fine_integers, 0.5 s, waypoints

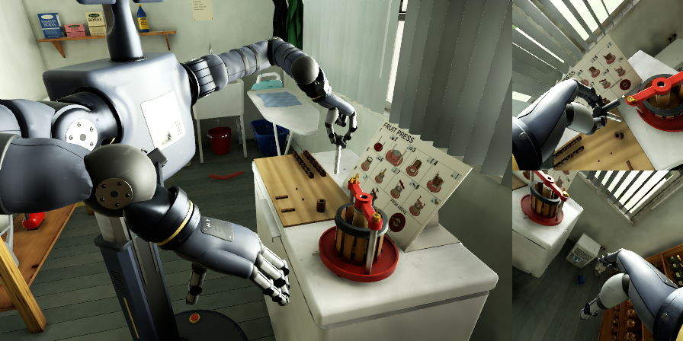R 430 -310 326, 0 0 -100, 87 50 0, 96, tips 15 -12 123, 21 106 124, 4 106 125, -13 107 122, -28 104 102. L 491 288 322, 0 0 -100, -90 -44 0, 16, tips 15 -30 124, 24 -60 125, 7 -62 125, -10 -42 56, -22 -42 51. Base. Camera 579 -576 667, -33 82 -46, 93 35 -5
42994,-31022,32592,-15759,-27152,49,9600,1494,-1205,12306,2111,10565,12424,394,10633,12532,-1255,10669,12163,-2816,10436,10223,49142,28815,32171,26664,-16603,-63,1558,1513,-3038,12446,2430,-5992,12520,678,-6200,12546,-1041,-4221,5599,-2209,-4195,5091,0,0,0

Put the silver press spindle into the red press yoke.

43014,-31080,32561,-15753,-27141,44,9600,1492,-1200,12307,2112,10562,12425,393,10631,12533,-1256,10666,12164,-2816,10434,10224,55948,20573,36702,26175,-17433,-25,101,1716,-5135,11746,2231,-5083,12206,571,-5179,12113,-1063,-4241,5586,-2141,-4117,5147,-2,0,2
